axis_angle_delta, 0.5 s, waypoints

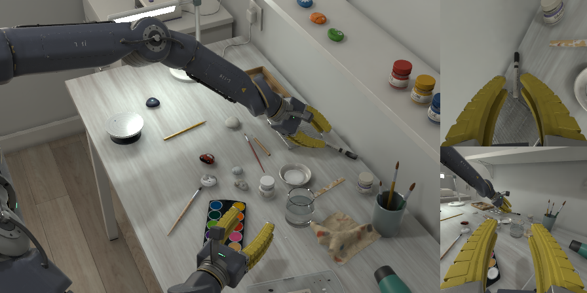R 544 -72 163, 82 57 -3, 57 -82 -1, 63. L 904 210 54, 72 -27 -63, -66 -55 -51, 26. Camera 128 -846 1168, 30 68 -67, 91 -41 -1

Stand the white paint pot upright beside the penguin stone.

right position: 0.0 0.0 0.0; gripper: 6.2
left position: 0.1 -0.1 -0.3; rotation: 0.81 0.38 -0.45 1.1; gripper: 2.5
